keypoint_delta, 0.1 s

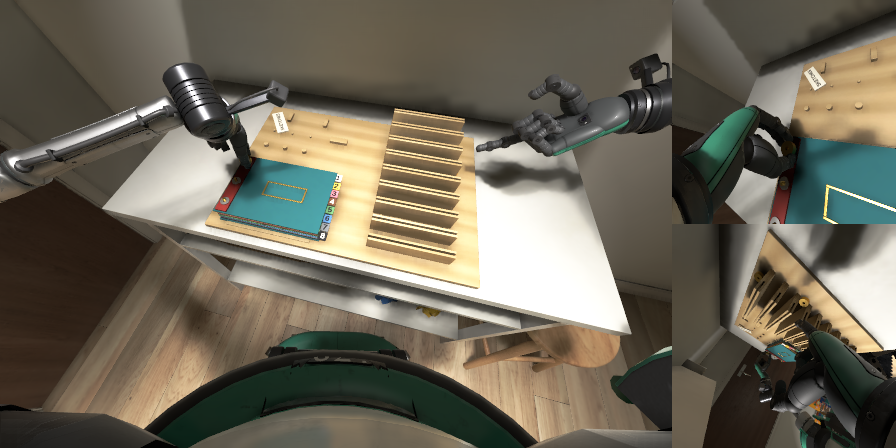R 289 248 360, -94 -26 21, -26 97 4, 56, tips 17 21 106, 27 143 97, 6 40 64, -10 38 59, -21 38 54. L -198 377 380, 0 100 1, 40 1 -92, 17, tips 15 -29 124, 24 -61 126, 7 -62 125, -10 -41 61, -21 -40 56. Base. Head 1 52. Camera 446, 0 87 49, 100 0 0

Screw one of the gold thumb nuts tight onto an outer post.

R500500500i500500500m500500501r500500500l501500500 L500501500488500510517500487t501492498i500505499m500504498r500500498l500500499 B500500500 E500500
